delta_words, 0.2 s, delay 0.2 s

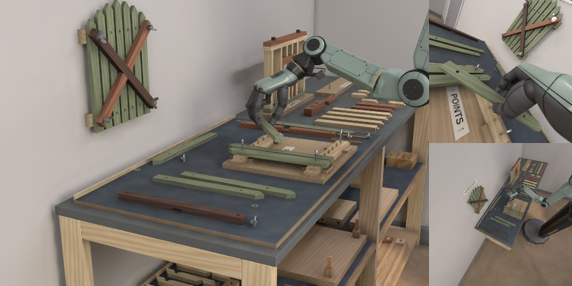R 145 470 1750, -19 98 -3, -96 -19 -20, 24, tips 20 35 148, 31 77 150, 8 77 149, -13 51 68. Base. Camera 580, -1 29 96, 100 2 0

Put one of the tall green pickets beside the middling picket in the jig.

R right 14 down 5 near 38 tipnear 2 ccw 27 tipleft 2 close 15t502518495i499491498m500492497r500500500
